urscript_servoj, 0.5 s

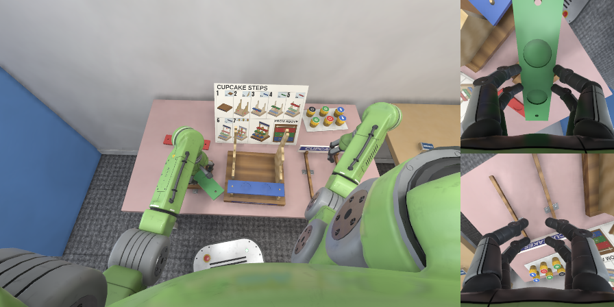R joints 45 -4 41 74 57 -144 -45, 375 -495 200, 0 0 -100, 55 84 0, 26, tips 18 -21 146, 18 21 147, -18 21 147, -18 -21 147. L joints -22 -29 75 47 37 -114 2, 428 57 149, 1 1 -100, -54 84 0, 49, tips 19 32 146, 18 -33 146, -18 -32 146, -18 33 146. Torso joints 829. Base. Camera 96 -13 898, 47 -8 -88, -17 -98 0
servoj([0.7907, -0.0652, 0.7165, 1.2879, 1.0008, -2.5210, -0.7839]) # right
rq_move(202) # right
set_thumb([0.018, -0.021, 0.146]) # right
set_index([0.018, 0.021, 0.147]) # right
set_middle([-0.018, 0.021, 0.147]) # right
set_ring([-0.018, -0.021, 0.147]) # right
servoj([-0.3888, -0.5034, 1.3090, 0.8267, 0.6479, -1.9881, 0.0411]) # left
rq_move(156) # left
set_thumb([0.019, 0.032, 0.146]) # left
set_index([0.018, -0.033, 0.146]) # left
set_middle([-0.018, -0.032, 0.146]) # left
set_ring([-0.018, 0.033, 0.146]) # left
set_torso([0.829])
set_base([0.000, 0.000, 0.0000])

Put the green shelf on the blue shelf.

servoj([-0.6865, -0.4011, 1.3926, 0.6454, 0.6554, -1.9956, 0.7170]) # left
rq_move(187) # left
set_thumb([0.019, -0.006, 0.129]) # left
set_index([0.018, 0.019, 0.119]) # left
set_middle([-0.018, 0.019, 0.119]) # left
set_ring([-0.018, -0.016, 0.122]) # left
set_base([0.000, 0.000, -0.0001])
